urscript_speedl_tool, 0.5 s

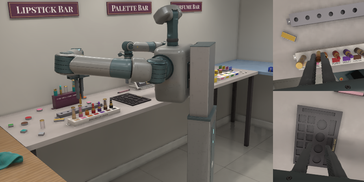R -68 484 2069, 0 100 -1, 75 0 66, 36. L -363 478 1684, -1 100 0, 75 1 66, 13. Base. Camera 622, -1 26 97, 100 3 0

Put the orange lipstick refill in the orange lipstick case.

speedl(in_tool([0.000, 0.000, 0.000, 0.00, 0.00, 0.00]), a=5) # right
rq_move(183) # right
speedl(in_tool([-0.031, 0.020, 0.010, 0.00, 0.00, 0.00]), a=5) # left
rq_move(254) # left
set_base([0.000, 0.000, 0.000])
